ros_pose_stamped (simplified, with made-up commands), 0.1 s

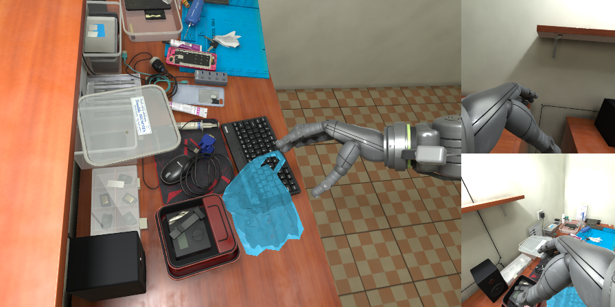R 347 -440 339, 69 26 -68, 35 -94 -1, 73, tips 14 -3 104, 18 86 105, 3 79 106, -11 82 103, -24 80 89. L 457 -36 256, 40 -63 -66, -90 -41 -16, 81, tips 13 10 103, 18 -89 104, 3 -89 105, -11 -90 102, -24 -88 86. Camera 548 -256 725, -22 -47 -85, -97 17 16
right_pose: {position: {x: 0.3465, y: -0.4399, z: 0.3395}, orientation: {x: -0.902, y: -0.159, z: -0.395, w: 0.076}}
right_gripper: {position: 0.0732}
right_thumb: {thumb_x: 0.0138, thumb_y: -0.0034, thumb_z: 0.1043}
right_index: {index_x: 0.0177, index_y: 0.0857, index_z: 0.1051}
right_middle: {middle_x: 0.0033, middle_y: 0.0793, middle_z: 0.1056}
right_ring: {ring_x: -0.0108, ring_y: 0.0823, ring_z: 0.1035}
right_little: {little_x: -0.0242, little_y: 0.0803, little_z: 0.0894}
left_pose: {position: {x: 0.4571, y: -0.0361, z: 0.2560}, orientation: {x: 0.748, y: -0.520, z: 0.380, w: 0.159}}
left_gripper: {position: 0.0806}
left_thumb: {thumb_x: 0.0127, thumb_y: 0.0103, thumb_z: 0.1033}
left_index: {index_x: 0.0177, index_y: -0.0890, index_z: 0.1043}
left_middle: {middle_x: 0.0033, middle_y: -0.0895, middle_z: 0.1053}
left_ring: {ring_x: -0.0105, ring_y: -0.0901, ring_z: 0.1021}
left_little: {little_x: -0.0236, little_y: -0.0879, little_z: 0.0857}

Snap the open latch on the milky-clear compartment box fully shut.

right_pose: {position: {x: 0.3464, y: -0.4399, z: 0.3394}, orientation: {x: -0.901, y: -0.159, z: -0.396, w: 0.075}}
right_gripper: {position: 0.0584}
right_thumb: {thumb_x: 0.0145, thumb_y: -0.0013, thumb_z: 0.1043}
right_index: {index_x: 0.0207, index_y: 0.0707, index_z: 0.1071}
right_middle: {middle_x: 0.0023, middle_y: 0.0643, middle_z: 0.1036}
right_ring: {ring_x: -0.0138, ring_y: 0.0673, ring_z: 0.1045}
right_little: {little_x: -0.0272, little_y: 0.0663, little_z: 0.0934}
left_pose: {position: {x: 0.4570, y: -0.0361, z: 0.2561}, orientation: {x: 0.748, y: -0.520, z: 0.380, w: 0.159}}
